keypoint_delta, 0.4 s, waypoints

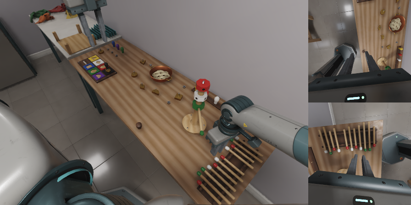R 221 630 301, 0 100 0, -90 0 -44, 18. L -241 305 628, 0 100 0, 76 0 65, 44. Base. Camera 803, -4 74 67, 100 5 0

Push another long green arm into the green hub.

R516612421494499507504499492 L500500500 B500500500
